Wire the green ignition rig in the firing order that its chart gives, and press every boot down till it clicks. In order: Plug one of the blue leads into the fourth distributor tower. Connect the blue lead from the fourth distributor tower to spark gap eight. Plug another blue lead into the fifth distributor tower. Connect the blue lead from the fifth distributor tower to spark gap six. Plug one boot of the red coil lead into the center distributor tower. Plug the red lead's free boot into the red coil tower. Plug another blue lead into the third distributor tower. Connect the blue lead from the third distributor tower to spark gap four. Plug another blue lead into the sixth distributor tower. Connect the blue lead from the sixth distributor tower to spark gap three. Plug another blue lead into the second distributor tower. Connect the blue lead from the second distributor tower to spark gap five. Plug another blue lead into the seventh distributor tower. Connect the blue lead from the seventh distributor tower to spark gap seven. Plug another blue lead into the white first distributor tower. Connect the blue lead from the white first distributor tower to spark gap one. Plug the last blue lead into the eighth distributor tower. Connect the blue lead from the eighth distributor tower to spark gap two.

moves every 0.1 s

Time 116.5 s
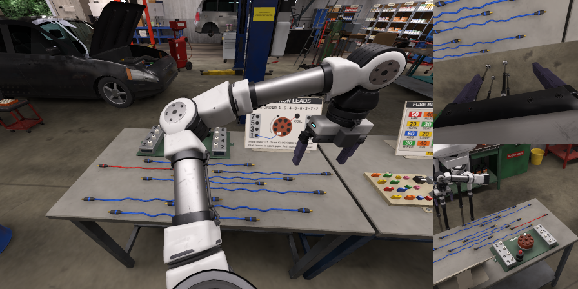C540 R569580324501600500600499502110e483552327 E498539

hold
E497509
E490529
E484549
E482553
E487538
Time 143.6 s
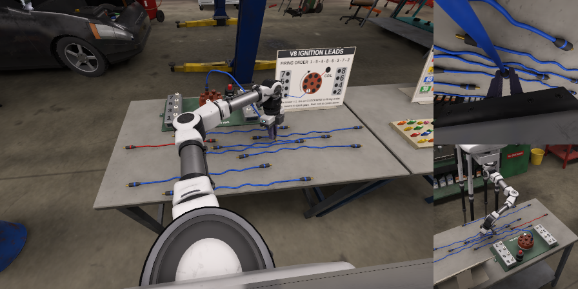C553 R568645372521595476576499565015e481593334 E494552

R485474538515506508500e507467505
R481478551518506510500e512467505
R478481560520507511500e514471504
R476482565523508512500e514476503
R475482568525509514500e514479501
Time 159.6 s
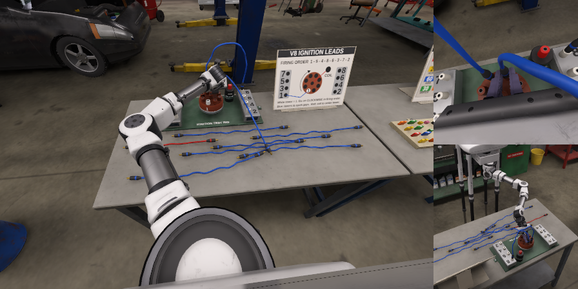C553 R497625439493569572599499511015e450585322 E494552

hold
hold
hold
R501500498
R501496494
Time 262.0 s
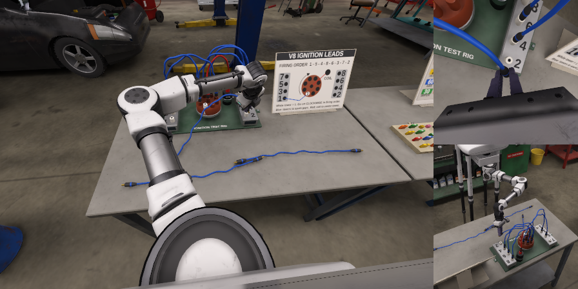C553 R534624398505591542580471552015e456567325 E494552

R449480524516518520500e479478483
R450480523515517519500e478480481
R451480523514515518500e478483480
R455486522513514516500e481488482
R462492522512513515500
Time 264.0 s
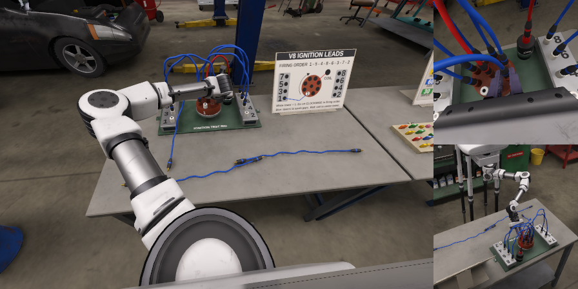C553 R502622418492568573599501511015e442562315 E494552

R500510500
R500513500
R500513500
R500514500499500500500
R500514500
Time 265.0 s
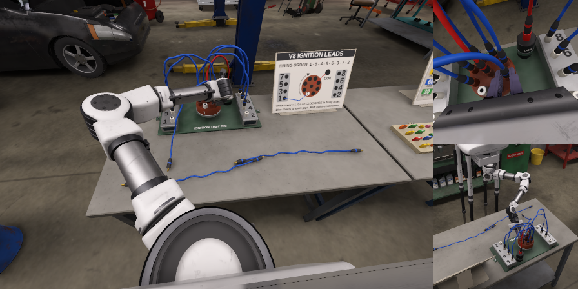C553 R502625418492568573599501511015e442565315 E494552

hold
hold
R500497500500500500510
hold
hold
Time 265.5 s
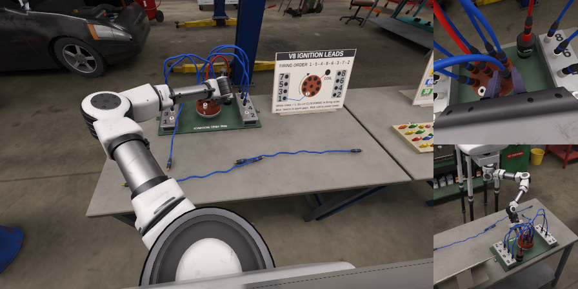C553 R502624418492569572599501511024e442564315 E494552

hold
R500501499
R500498497
R500494492
R499489484497500500500
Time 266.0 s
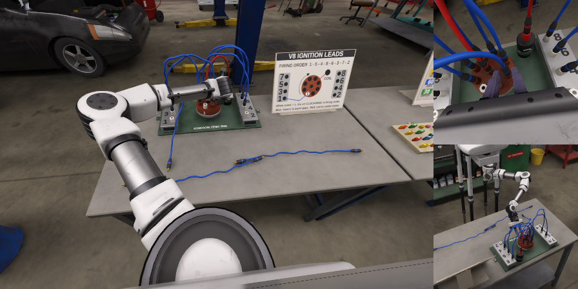C553 R502623417492568572599501511025e441563314 E494552

R497487477493501500500e492483488
R489490468488502500500e488479482
R482496461483503500505e485481478
R472505455479503500500e481486474
R466512451477503500500e478494472
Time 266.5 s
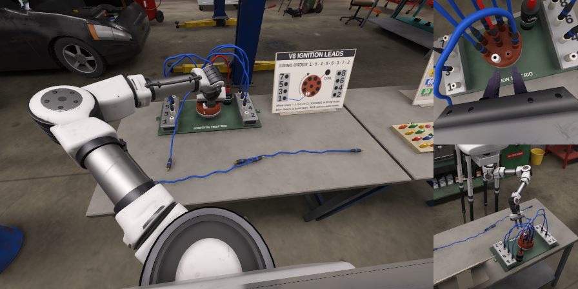C553 R492620396494586551600503506028e434554304 E494552

R461517448475503500500e479498473
R460520448473504500500e481501475
R459520448471504500500e485506481
R458519448470504499520e488506484
R458516448470504499500
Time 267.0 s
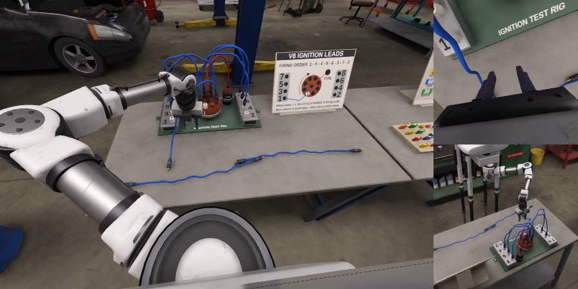C553 R470630369496600504600504497050e425555292 E494552

R459514448471504500500
R462513451474504500500
R466513457477503500500e495504493
R473515465481503500500
R480517474484502500500
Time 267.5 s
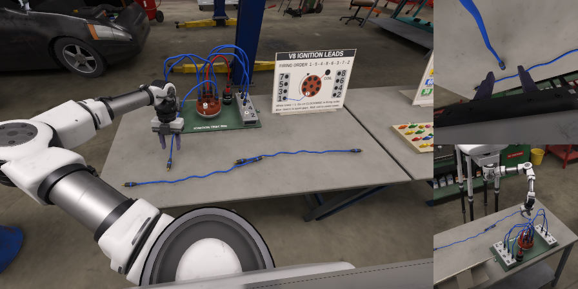C553 R454636348496594466600501490050e421558287 E494552

R488516484489501500500
R494512492493501500500
hold
R500502499
hold
hold
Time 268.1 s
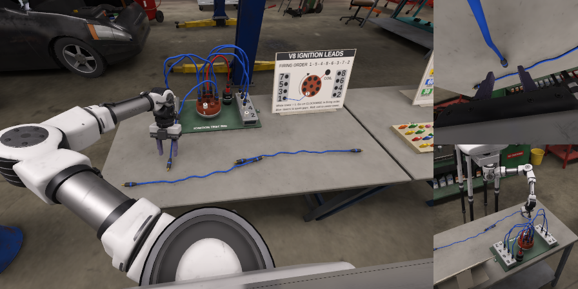C553 R450641343495590456599500489050e421562289 E494552

R499505495501500500479
R498510490502501500500
R497516487503501500500
R496519486503501500500
R498520491503500500500e495507492
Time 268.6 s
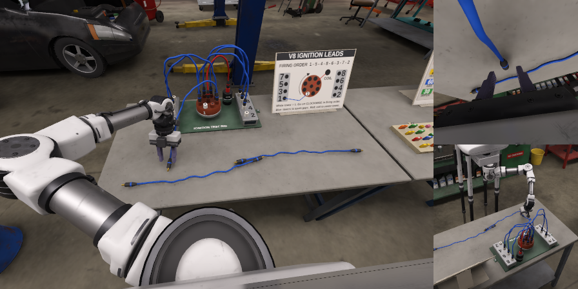C553 R449648338495591459599500487038e418564284 E494552

R499518497e499506500
R500514501500500500500
R501509501
R500504500
hold
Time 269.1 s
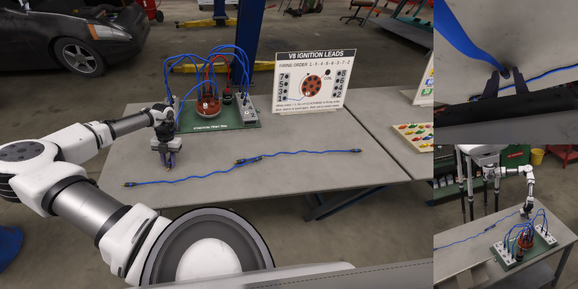C553 R449654337495591460599500488029e417567284 E494552

hold
R500500501500500500471
hold
R500500500
hold
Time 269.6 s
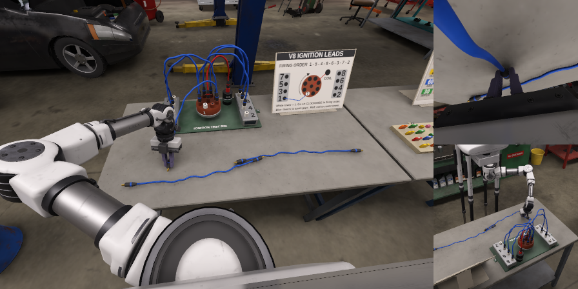C553 R449654337495591460599500488015e418567284 E494552

hold
hold
hold
hold
R500496500
R500490501501500500500
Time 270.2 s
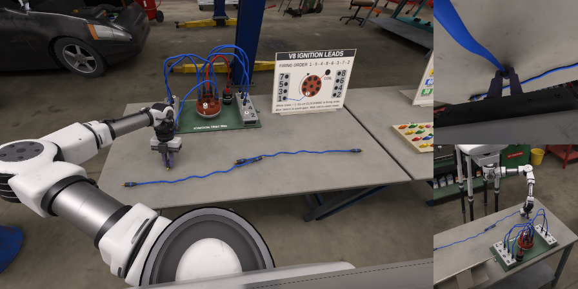C553 R449653337495592460599500488015e418567284 E494552

R500482504503501499500
R500476509505502498500
R498475521509503496500e500488494
R494477534513505495500e500492496
R490481547515506494500e500500500
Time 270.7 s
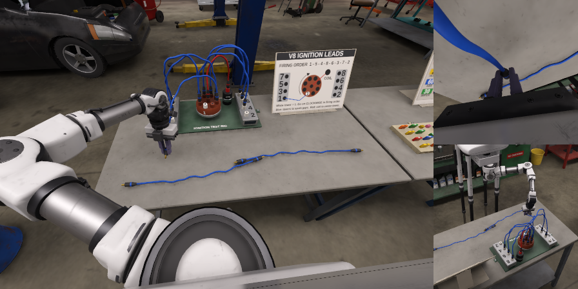C553 R447641349499597475598497481015e417562281 E494552

R487484556517506494500e501507506
R484486562518506494500e502511509
R481486565519506494500e504511513
R480485566519506493500e505515515
R480484566520506493500e507516519
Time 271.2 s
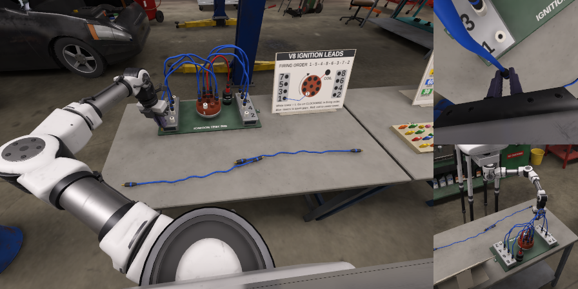C553 R439633379509600504595492470015e419567287 E494552

R481484566520506493500e509518519
R483483566521507493500e512519523
R485482566522507493500e516517528
R488482565522507493500e521517530
R497483562523507493500e522518531
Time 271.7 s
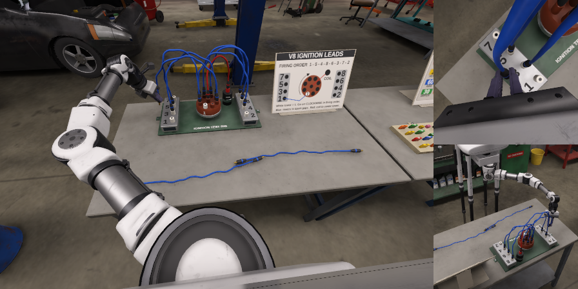C553 R431623416528587540588494453015e427577302 E494552

R506487556522506493500e524516528
R516495545519505493500
R523502535516505495500
R524511525511503497500
R520515518506502498500
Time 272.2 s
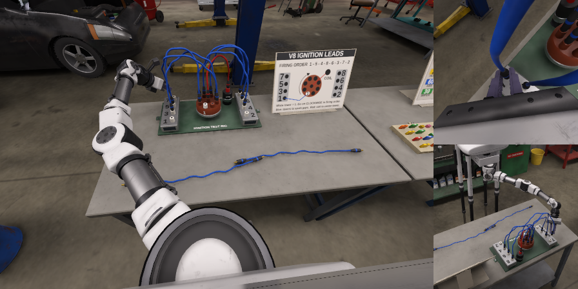C553 R441623436540570559583500444015e438585313 E494552

R513513512
R508510507501500499500
hold
R501501501
R500500501
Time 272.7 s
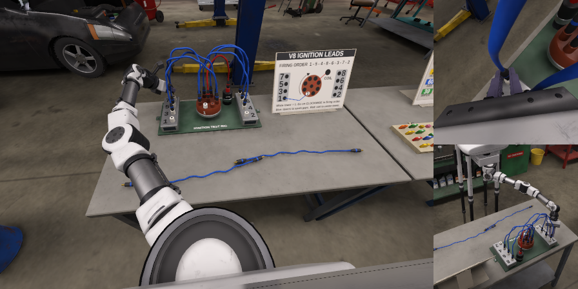C553 R443627439541569560583500444015e441588315 E494552

hold
hold
R500504500
R499508501
R499509501
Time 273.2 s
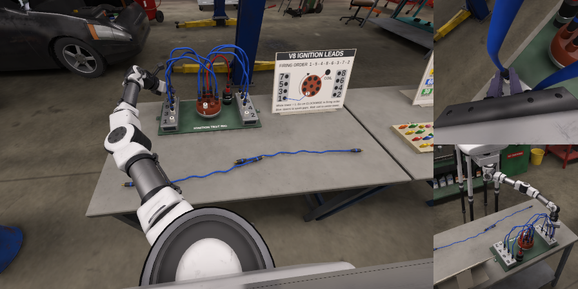C553 R443629439541569560583500444015e442589316 E494552

R500509501
R499510500
R500510500
R500513500
R501515501
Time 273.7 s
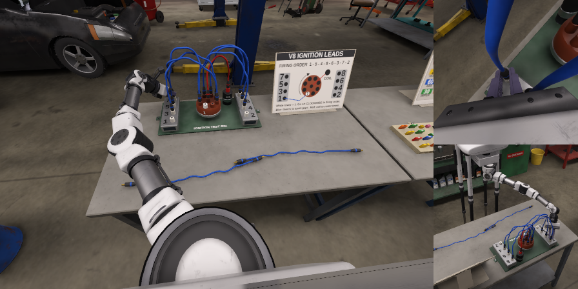C553 R443632439541568560583500444015e442591316 E494552

R501514501
R501516501
hold
hold
R501508501
R501505502
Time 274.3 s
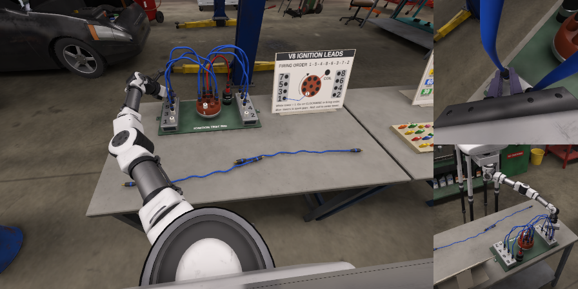C553 R443634439541568561583500444015e442593316 E494552

R501502502
R501499501
hold
hold
R500500500
hold
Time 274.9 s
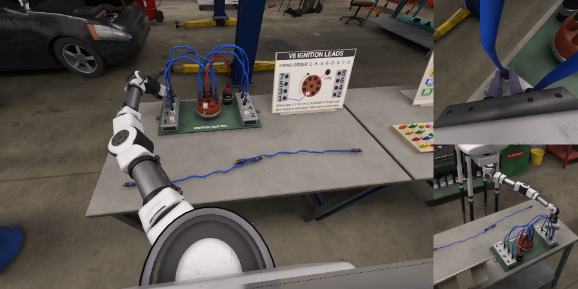C553 R443634439541569560583500444015e442592316 E494552

hold
hold
R500500500500500500510
hold
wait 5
R499497498
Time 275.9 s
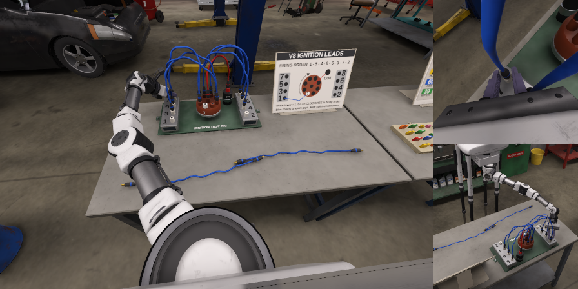C553 R443634438541569560583500444025e442592316 E494552

R497493495
R492486490499500502500
R486481485497502504500
R476477480495504508500
R469474476494505511505
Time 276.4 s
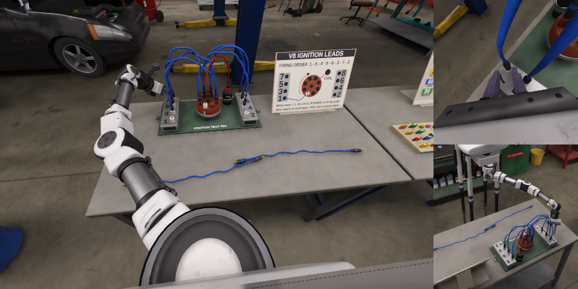C553 R436626432538573556581503442025e436587311 E494552

R463475469492507514500
R460478460489508517500e487470486
R463486450487509520500e479470475
R469494441486511523500
R480504435485512524500
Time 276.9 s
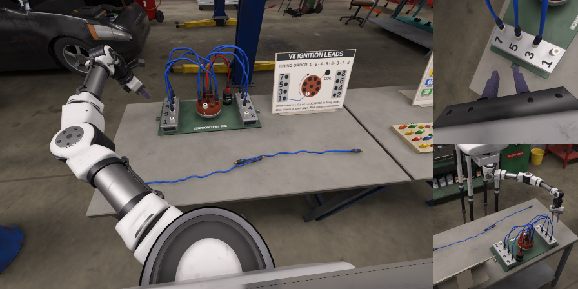C553 R417617409517592536568516428030e426574300 E494552

R491513432485512524500e474480455
R500519432485511523500e479479455
R507522432486511522500e484480459
R512523434486510521500e489480464
R515525435487510520500e493481470
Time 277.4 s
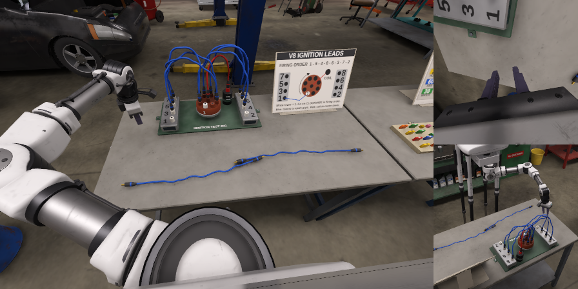C553 R416624377484598514546520414030e415562277 E494552

R518524437487509519500e497481477
R519523437487509519520e499483482
R518520437488509519500e502482488
R517518438488509518500e503483493
R512513441488508517500e504485497
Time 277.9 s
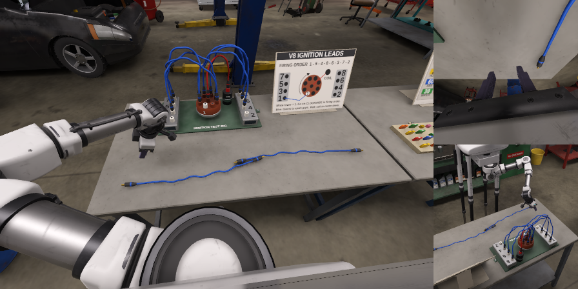C553 R425636340447585499522512403050e415553267 E494552

R507510446489508516500e504487499
R499508456490507515500
R493508466492506512500
R491508478494504508500
R492507488497502505500
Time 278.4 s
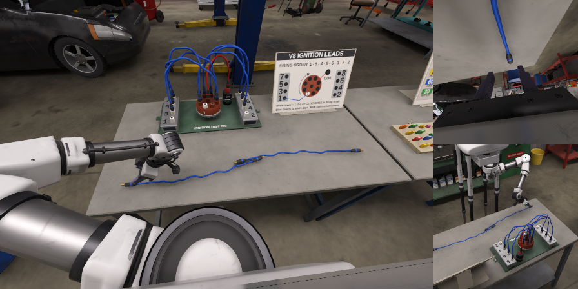C553 R424640320429570494510502400050e416549267 E494552

R496505496
R499502499499500501500
hold
hold
R494504498500500500479
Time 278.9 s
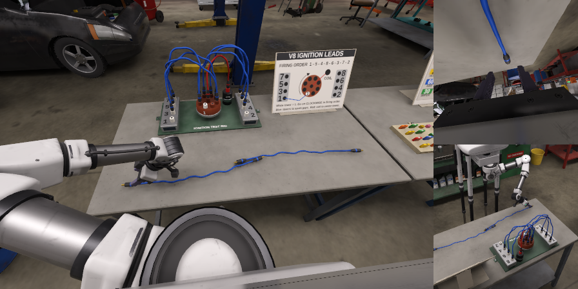C553 R422642318426567493509500400050e416550268 E494552

R486509497500499501500e494512491
R480514495500498501500e490521485
R478517495500498502500e491519487
R483517496
R491516498
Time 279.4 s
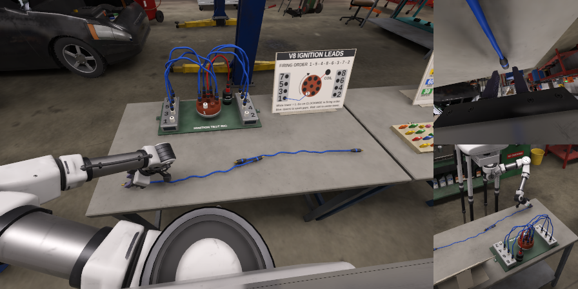C553 R413649316425565491511500401029e413557263 E494552

R496513500
R497510500
R498505500
hold
hold
